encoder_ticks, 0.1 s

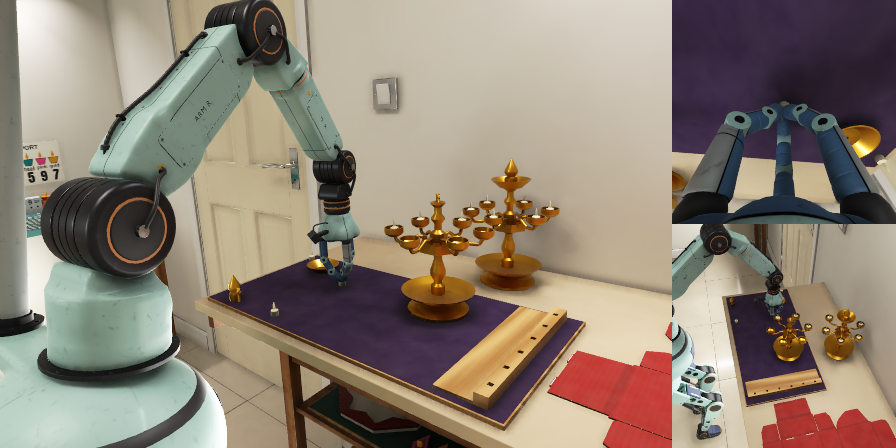R joints -5 33 99 -2 38 -56, 490 40 38, 0 0 -100, 48 88 0, 1, tips 0 -9 147, 6 3 148, -9 5 147. Torso joints 245. Base. Camera -299 -571 418, 76 60 -25, 60 -79 -6
1996,2428,3179,2029,2479,1415,1,0,-9,147,6,3,148,-9,5,147,245,0,0,2048

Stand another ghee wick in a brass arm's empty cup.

1996,2428,3179,2029,2479,1415,0,0,-1,142,-7,-4,139,3,-2,139,245,0,0,2048
